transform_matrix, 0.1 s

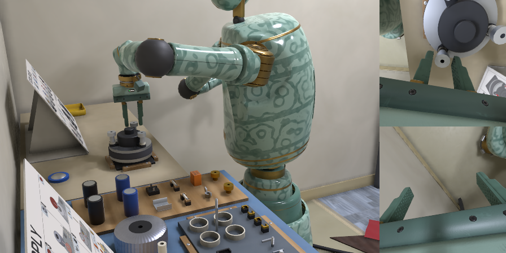R 34 -523 752, -2 -1 -100, 0 100 -1, 110. L 457 143 929, 0 0 -100, 97 23 0, 33. Base. Camera 269 1375 1328, 1 -95 -32, -100 0 -3
right matrix: -1.000 -0.001 -0.017 0.034 -0.001 1.000 -0.011 -0.523 0.017 -0.011 -1.000 0.752; gripper: 0.110
left matrix: -0.230 0.973 -0.004 0.457 0.973 0.230 0.002 0.143 0.003 -0.003 -1.000 0.929; gripper: 0.033
base: 0.000 0.000 0.000

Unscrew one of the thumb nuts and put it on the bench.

right matrix: -1.000 -0.001 -0.017 0.034 -0.001 1.000 -0.012 -0.523 0.017 -0.012 -1.000 0.752
left matrix: 0.271 0.963 -0.003 0.457 0.963 -0.271 0.004 0.144 0.003 -0.004 -1.000 0.928
